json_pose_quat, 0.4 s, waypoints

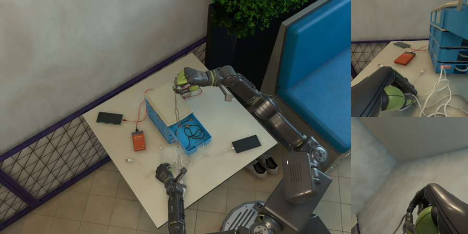R 594 76 680, 52 73 -45, 27 36 90, 0, tips 18 38 107, 19 50 108, 7 45 63, -10 43 56, -22 42 51. L 603 136 34, 19 -57 -80, -98 -9 -17, 0, tips 14 -43 125, 24 -54 126, 5 -48 125, -10 -43 56, -22 -41 51. Base. Camera 83 658 1812, 33 -38 -86, -78 -63 -2
{"right": {"position": [0.594, 0.076, 0.680], "rotation": [0.160, 0.265, 0.808, 0.502], "gripper": 0.000, "thumb": [0.018, 0.038, 0.107], "index": [0.019, 0.050, 0.108], "middle": [0.007, 0.045, 0.063], "ring": [-0.010, 0.043, 0.056], "little": [-0.022, 0.042, 0.051]}, "left": {"position": [0.603, 0.136, 0.034], "rotation": [0.147, 0.682, -0.660, 0.278], "gripper": 0.000, "thumb": [0.014, -0.043, 0.125], "index": [0.024, -0.054, 0.126], "middle": [0.005, -0.048, 0.125], "ring": [-0.010, -0.043, 0.056], "little": [-0.022, -0.041, 0.051]}, "base": [0.000, 0.000, 0.000]}

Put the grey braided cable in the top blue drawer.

{"right": {"position": [0.594, 0.076, 0.684], "rotation": [0.160, 0.265, 0.807, 0.502], "thumb": [0.019, 0.048, 0.102], "index": [0.022, 0.041, 0.101], "ring": [-0.010, 0.044, 0.055], "little": [-0.022, 0.042, 0.050]}, "left": {"position": [0.604, 0.138, 0.031], "thumb": [0.016, -0.062, 0.118], "index": [0.021, -0.043, 0.122], "middle": [0.005, -0.042, 0.122], "ring": [-0.010, -0.042, 0.057], "little": [-0.021, -0.041, 0.051]}}
